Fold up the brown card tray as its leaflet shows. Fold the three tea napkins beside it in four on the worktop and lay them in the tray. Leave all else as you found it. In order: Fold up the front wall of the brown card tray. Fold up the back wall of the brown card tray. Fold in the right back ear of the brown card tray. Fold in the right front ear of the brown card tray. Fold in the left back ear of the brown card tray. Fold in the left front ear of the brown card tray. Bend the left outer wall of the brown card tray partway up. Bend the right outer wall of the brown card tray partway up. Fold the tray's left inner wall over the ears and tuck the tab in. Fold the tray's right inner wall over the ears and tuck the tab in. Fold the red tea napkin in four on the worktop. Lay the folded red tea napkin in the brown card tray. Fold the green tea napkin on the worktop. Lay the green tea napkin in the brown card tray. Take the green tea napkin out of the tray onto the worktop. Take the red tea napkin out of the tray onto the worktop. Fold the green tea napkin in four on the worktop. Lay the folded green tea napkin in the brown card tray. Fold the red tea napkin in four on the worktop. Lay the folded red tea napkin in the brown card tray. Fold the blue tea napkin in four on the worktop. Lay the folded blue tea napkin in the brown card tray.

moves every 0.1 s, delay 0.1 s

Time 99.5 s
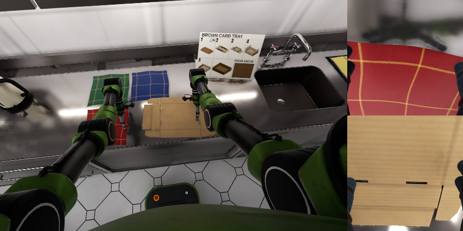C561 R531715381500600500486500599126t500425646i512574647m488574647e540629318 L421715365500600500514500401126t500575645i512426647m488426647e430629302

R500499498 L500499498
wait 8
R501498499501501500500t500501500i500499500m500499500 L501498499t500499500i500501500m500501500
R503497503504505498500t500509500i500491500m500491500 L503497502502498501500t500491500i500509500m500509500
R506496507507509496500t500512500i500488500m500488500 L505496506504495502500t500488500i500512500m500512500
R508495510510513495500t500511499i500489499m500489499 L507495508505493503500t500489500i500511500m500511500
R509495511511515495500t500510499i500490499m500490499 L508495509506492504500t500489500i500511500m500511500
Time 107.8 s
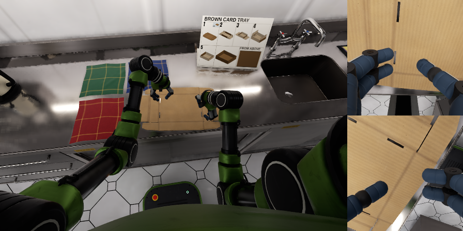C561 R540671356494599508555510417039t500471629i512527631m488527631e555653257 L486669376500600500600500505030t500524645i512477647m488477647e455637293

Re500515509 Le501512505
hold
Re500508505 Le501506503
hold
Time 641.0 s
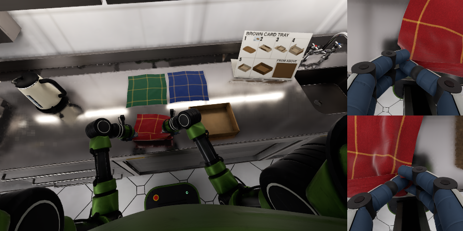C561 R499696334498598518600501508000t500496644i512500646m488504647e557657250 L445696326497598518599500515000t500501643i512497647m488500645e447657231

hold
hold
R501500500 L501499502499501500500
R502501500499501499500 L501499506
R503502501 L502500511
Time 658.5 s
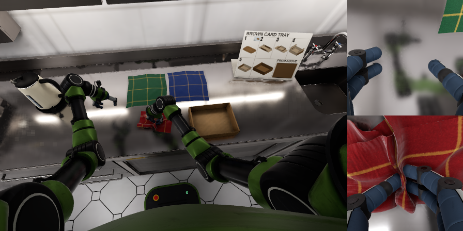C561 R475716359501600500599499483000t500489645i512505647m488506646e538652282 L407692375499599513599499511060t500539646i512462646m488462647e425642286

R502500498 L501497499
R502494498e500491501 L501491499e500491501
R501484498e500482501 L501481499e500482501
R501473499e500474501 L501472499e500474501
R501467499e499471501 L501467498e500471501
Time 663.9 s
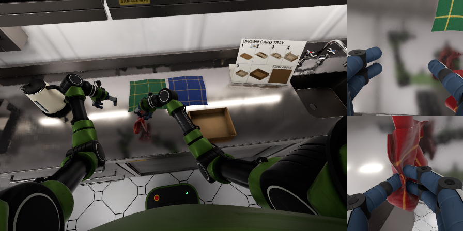C561 R455693356462593500593538501000t500489645i512505647m488505646e537651282 L404691373499599513599499512060t500539646i512462646m488462647e423641284

hold
hold
hold
hold
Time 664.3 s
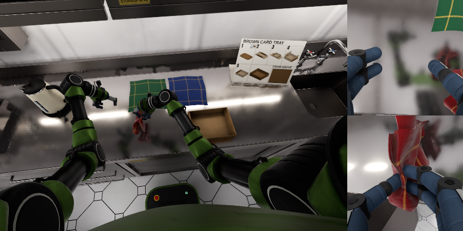C561 R454694356459591500591541501000t500489645i512505647m488505646e537651281 L404691373499599513599499512060t500539646i512462646m488462647e423641284

hold
hold
hold
hold
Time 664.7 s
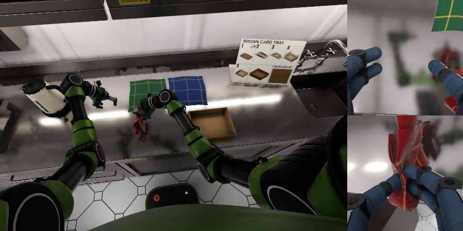C561 R454694356459591500591541501000t500489645i512505647m488505646e537651281 L404691373499599513599499512060t500539646i512462646m488462647e423641284

R503503499
R506506499500499501500
R509509499
R511510499
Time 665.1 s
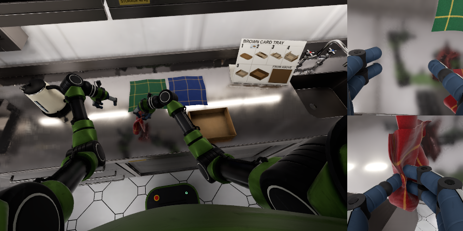C561 R454694356459591500591541501000t500489645i512505647m488505646e537651281 L404691373499599513599499512060t500539646i512462646m488462647e423641284

R511511499
R512511499
R514512499
R515512499499500500500
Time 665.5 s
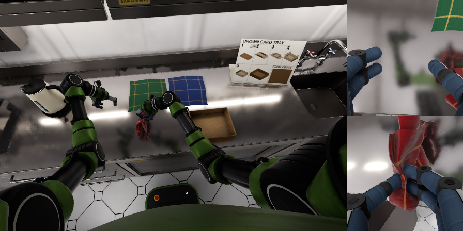C561 R457698356458591499591542502000t500489645i512505647m488505646e538652281 L404691373499599513599499512060t500539646i512462646m488462647e423641284

R517513499
R518512499
R520512499
R521512499
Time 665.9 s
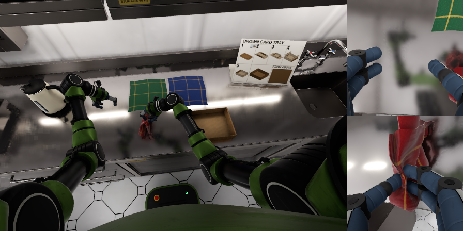C561 R462702356458591499591542502000t500489645i512505647m488505646e540652280 L404691373499599513599499512060t500539646i512462646m488462647e423641284

R523513499
R524513499500500499500
R525513499
R525513500500500498500
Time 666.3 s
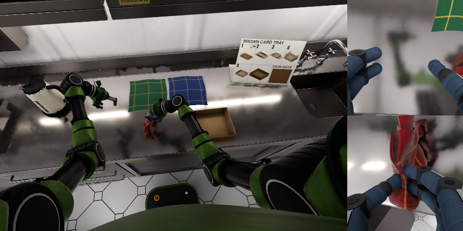C561 R468706356458591499591542502000t500489645i512505647m488505646e542653278 L404691373499599513599499512060t500539646i512462646m488462647e423641284

R524514500500500497500
R524515499500500496500
R523516499500500495500
R523516499501500494500
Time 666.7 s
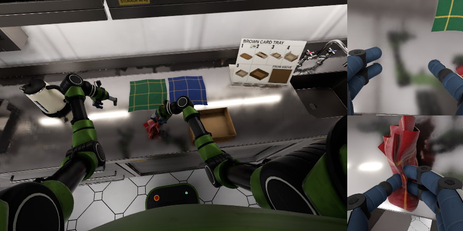C561 R476710357461592498592539502000t500489645i512505647m488505646e544653277 L404691373499599513599499512060t500539646i512462646m488462647e423641284

R522516499501500493500
R521515499500500493500
R520515499500500493500
R519514499500500494500
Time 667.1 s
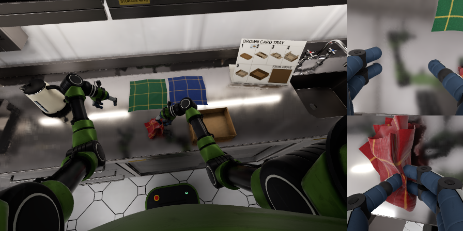C561 R482716356467594499594533502000t500489645i512505647m488505646e545654276 L404691373499599513599499512060t500539646i512462646m488462647e423641284

R517513500500500494500
R516512499500500494500
R515511499500500494500
R514510499500500494500
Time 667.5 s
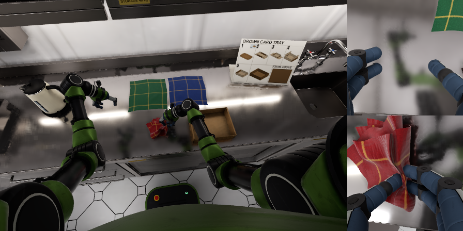C561 R488720357473596499596527502000t500489645i512505647m488505646e546654276 L404691373499599513599499512060t500539646i512462646m488462647e423641284

R514510499500500495500
R513509500501500495500
R512509500501500495500
R511508499
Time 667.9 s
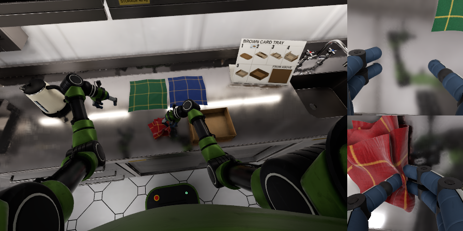C561 R492724357479598499598521502000t500489645i512505647m488505646e546654277 L404691373499599513599499512060t500539646i512462646m488462647e423641284

R508506499500500497500
hold
hold
hold
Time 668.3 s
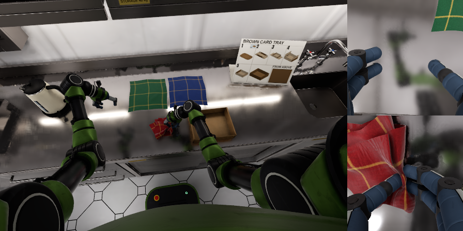C561 R495726357482598499598518502000t500489645i512505647m488505646e546654277 L404691373499599513599499512060t500539646i512462646m488462647e423641284

hold
hold
L509501496t500504500i500496500m500495500
L518502494499499500500t500512500i500487500m500487500
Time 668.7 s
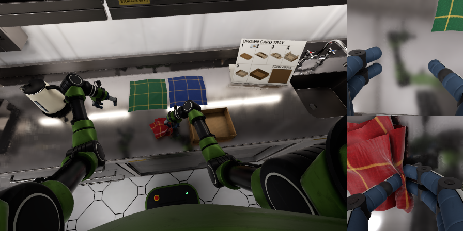C561 R495726357483599499598517502000t500489645i512505647m488505646e546654277 L404691373499599513599499512060t500539646i512462646m488462647e423641284

L528505491t500519500i500481500m500481500
L533506490498499501500i500484500
L538509488
L541511486497500501500
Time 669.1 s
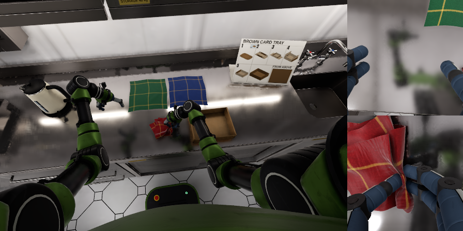C561 R495726357483599499598517502000t500489645i512505647m488505646e546654277 L412693371498599512599500513096t500557646i512444647m488444647e426644282

L544514484497499501500i500499500
L546517484496499501500
L546520483496499501500m500499500
L546522483496499501500
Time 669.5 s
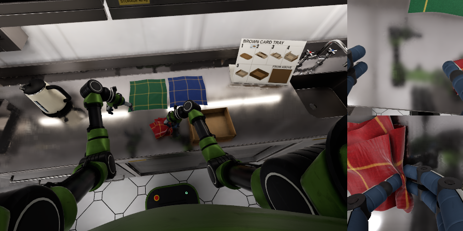C561 R495726357483599499598517502000t500489645i512505647m488505646e546654277 L425697367497600508599502514099t500559646i512442647m488443647e432647277

L543523483496499501500
L539525483496499502500
L534525485496499502500
L530525486496499502500
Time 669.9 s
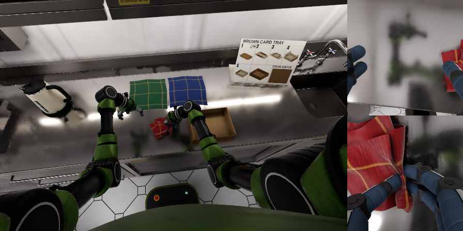C561 R495726357483598499598517502000t500489645i512505647m488505646e546654277 L438705362495600504599504515100t500559646i512442647m488442647e437650272

L526523488496499502500
L522521489497499502500
L515515492
hold
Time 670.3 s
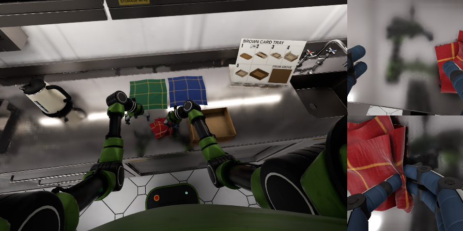C561 R495726357483598499598517502000t500489645i512505647m488505646e546654277 L446712358493600499599507516100t500559646i512442647m488442647e440651270

hold
hold
hold
L501503499
L501507499
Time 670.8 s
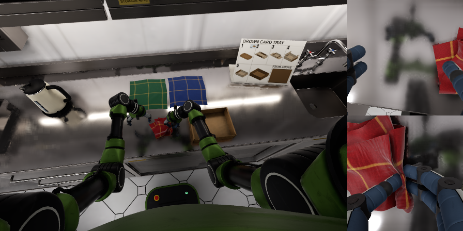C561 R495726357483598499598517502000t500489645i512505647m488505646e546654277 L448714358493600499598507516100t500559646i512442647m488442647e441651269

L502512499
L502516499
L502519499500500500500
L503521498
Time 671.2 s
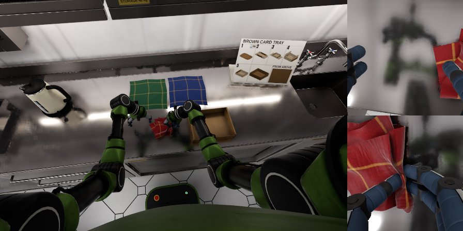C561 R495726357483598499598517502000t500489645i512505647m488505646e546654277 L448717358493600499598507516100t500559646i512442647m488442647e441651269

L503520498
L503519498
L502517498
L502514498
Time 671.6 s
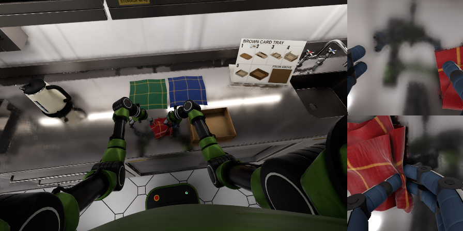C561 R495726357483598499598517502000t500489645i512505647m488505646e546654277 L449724358493600499598507516100t500559646i512442647m488442647e441651270

L501510499500500500500
hold
hold
hold
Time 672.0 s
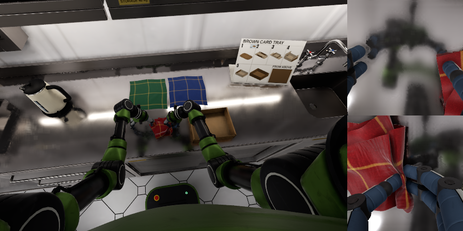C561 R495726357483598499598517502000t500489645i512505647m488505646e546654277 L449727358493600499598507516100t500559646i512442647m488442647e441650271

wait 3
L500500499
L500501499
hold
L500501499
L500502499
L500501499
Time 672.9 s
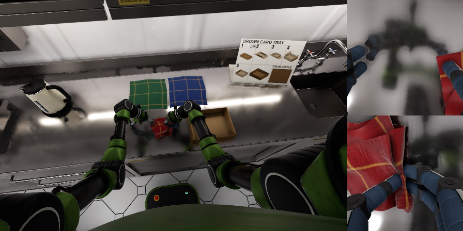C561 R495726357483598499598517502000t500489645i512505647m488505646e546654277 L449728358493600499599507516100t500559646i512442647m488442647e441650271

hold
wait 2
L501500502
L501501505
L502501509
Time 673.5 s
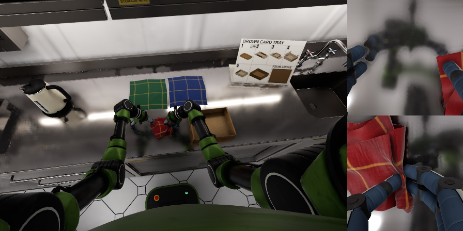C561 R495726357483598499598517502000t500489645i512505647m488505646e546654277 L449728358493600499599507516100t500559646i512442647m488442647e441650272

L502500511
L502501511
L503501511
L503501511
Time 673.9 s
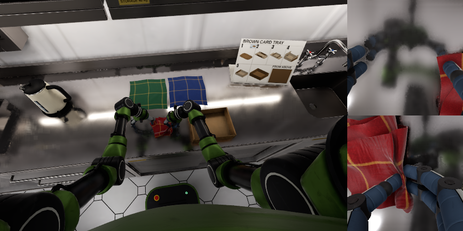C561 R495726357483598499598517502000t500489645i512505647m488505646e546654277 L449728361493600499599507516100t500559646i512442647m488442647e441649275

L503501510
L502501508
L502501506
hold
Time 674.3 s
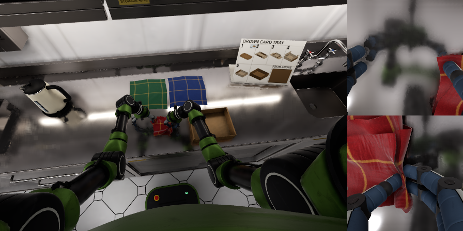C561 R495726357483598499598517502000t500489645i512505647m488505646e546654277 L450728365494600499599507516100t500559646i512442647m488442647e441647279

Lt500499500
hold
hold
L500495498
L500489498
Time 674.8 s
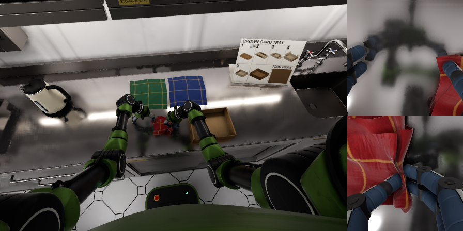C561 R495726357483598499598517502000t500489645i512505647m488505646e546654277 L451728366494600499599507516100t500559645i512442647m488442647e441646281

L500482499
L500476499500500501500
L502473497
L504471496
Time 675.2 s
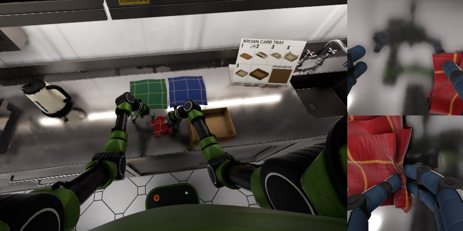C561 R495726357483598499598517502000t500489645i512505647m488505646e546654277 L451723365493600499598507516099t500559645i512442647m488442647e441647279

L506471494500500500500
L507472494500500499500
L508476493
L507481493
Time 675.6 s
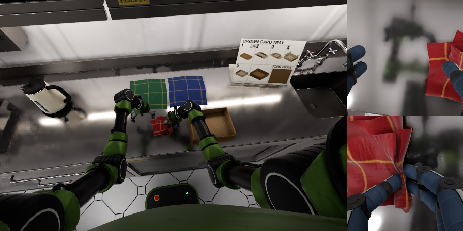C561 R495726357483598499598517502000t500489645i512505647m488505646e546654277 L452714364493600499598507516099t500559645i512442647m488442647e442648276

L505487495500500499500
hold
hold
hold
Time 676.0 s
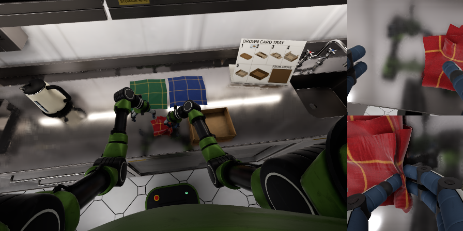C561 R495726357483598499598517502000t500489645i512505647m488505646e546654277 L454710363494600499599506516099t500559645i512442647m488442647e442649274

hold
L502499499500496500500t500492500i500508500m500508500
L504499500500492499500t500488500i500512500m500511500
L506500500500488499500t500488500i500512500m500511500
L507500500501486499500t500488500i500512500m500511500
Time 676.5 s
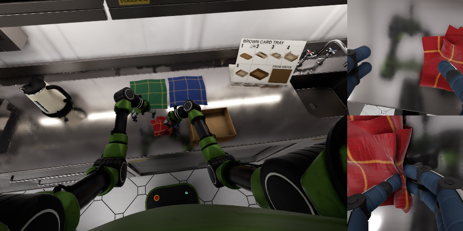C561 R495726357483598499598517502000t500489645i512505647m488505646e546654277 L455710363494600499598506520082t500550646i512451647m488450647e443649274

L507501500501485499500t500488500i500512500m500512500
L507501500501484499500t500488500i500512500m500512500
L508501501501483499500t500488500i500512500m500512500
L508502501501482499500t500488500i500512500m500512500
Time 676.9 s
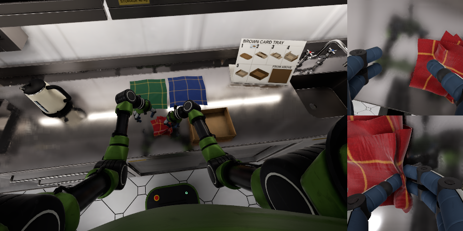C561 R495726357483598499598517502000t500489645i512505647m488505646e546654277 L457711363496600498593505536054t500535646i512465647m488464647e443650272

L509502500501482499500t500488500i500512500m500512500
L508503500501481498500t500496499i500503499m500503499
L508503500501481499500t500487496i500511497m500511497
L509504501501480499500t500498500i500502500m500502500
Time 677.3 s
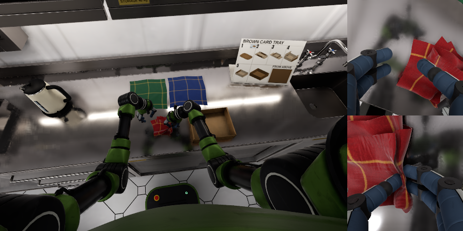C561 R495726357483598499598517502000t500489645i512505647m488505646e546654277 L459711364497600498584503554032t500524645i512475646m488474646e444651269

L509505500501480499500t500489497i500509498m500509498
L509506500501480499500t500503502i500499501m500500501
L508507500501479499500t500496499i500504499m500504499
L508507500501479499500t500506502i500497501m500498501
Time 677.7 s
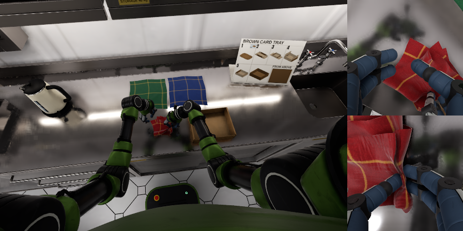C561 R495726357483598499598517502000t500489645i512505647m488505646e546654277 L462713364499600498571502570020t500518644i512481645m488481646e445652267

L508509500501479500500i500498501
L508511500501480500500m500498501
L508512499501482500500
L506513499501484500500
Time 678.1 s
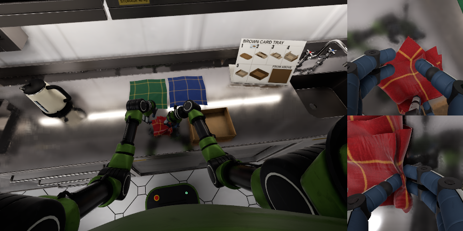C561 R495726357483598499598517502000t500489645i512505647m488505646e546654277 L464716365499600499553501585025t500522645i512480646m488480646e446652265

L505513499501488500500
L503512499501491500500
L502512499
L500512499500497500500
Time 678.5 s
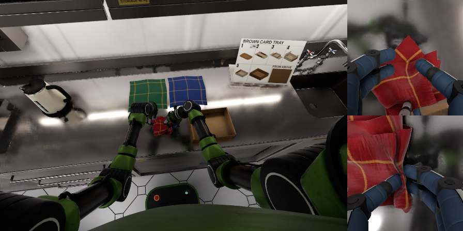C561 R495726357483598499598517502000t500489645i512505647m488505646e546654277 L466720365500600500542501591025t500522645i512480646m488479646e447653264

L500511499500498500500
L500511499
L500510499
L500510499
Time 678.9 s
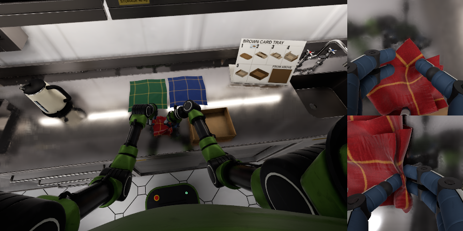C561 R495726357483598499598517502000t500489645i512505647m488505646e546654277 L466724365500600499540501592025t500522645i512480646m488479646e447652264

L500509499
L500509499
hold
hold
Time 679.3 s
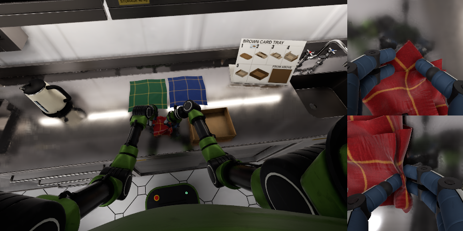C561 R495726357483598499598517502000t500489645i512505647m488505646e546654277 L466727365500600499539501592025t500522645i512480646m488479646e447652265

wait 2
L500500499
L500502499499499500500
L500505499498499501500
L500505499497500501500
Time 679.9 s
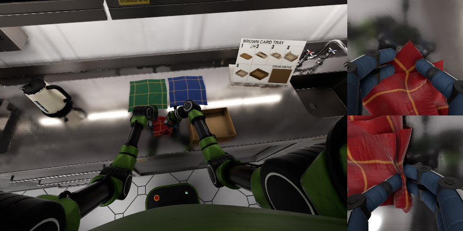C561 R495726357483598499598517502000t500489645i512505647m488505646e546654277 L466728365500600499539501592025t500522645i512480646m488479646e447652265

L500505499498500501500
hold
L500503498
hold
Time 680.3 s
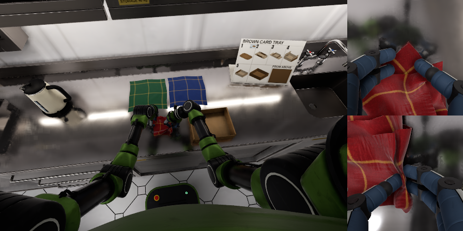C561 R495726357483598499598517502000t500489645i512505647m488505646e546654277 L466729366499600498539502592024t500520645i512480646m488479646e447652268

L499502497t500503501
hold
Lt500503501
Lt500503502
Lt500503502
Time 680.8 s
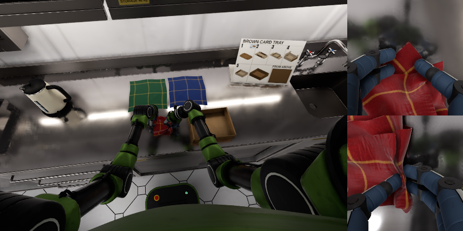C561 R495726357483598499598517502000t500489645i512505647m488505646e546654277 L466728365499600498539503592024t500521645i512480646m488479646e448652267

Lt500504502
hold
Lt500497501i500504500m500503500
Lt500495500m500504500
Lt500495500i500504500m500504500
L500502497t500495500i500504500m500504500
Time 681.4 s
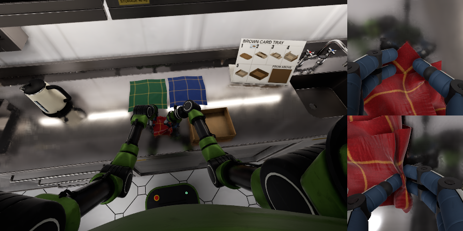C561 R495726357483598499598517502000t500489645i512505647m488505646e546654277 L466728366499600498539502592018t500518646i512483646m488482646e448652267

L500502497t500495500i500504500m500504500
Lt500496500i500504500m500504500
Lt500496500i500504500m500504500
L500502497t500496500i500505500m500504500
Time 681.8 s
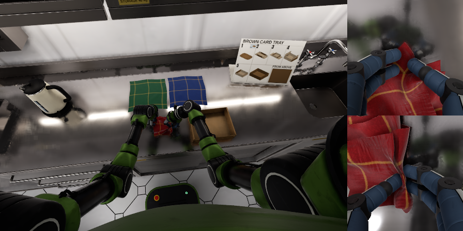C561 R495726357483598499598517502000t500489645i512505647m488505646e546654277 L466729365499600497539503592007t500511645i512487646m488486646e448652267

Li500505500m500505500
Lt500497501i500505500m500505500
L500503498t500497501i500505500m500505500
Lt500497501i500505500m500505500
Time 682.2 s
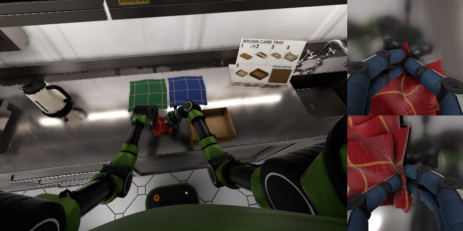C561 R495726357483598499598517502000t500489645i512505647m488505646e546654277 L466729365499600497539503592000t500507645i512492647m488492647e448652267

Lt500496500i500505500m500505500
L499503497t500496500i500506500m500505500
L499503497m500506500
L499503497t500489494i500510495m500510495
Lt500477487i500519490m500519490
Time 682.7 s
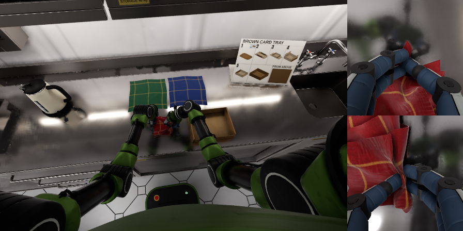C561 R495726357483598499598517502000t500489645i512505647m488505646e546654277 L466728366499600497539503592000t500504646i512496648m488496648e448652268

L500502498t500470479i500525485m500524485
L500502498
Lt500473481
L500501498t500478485i500519489m500520489
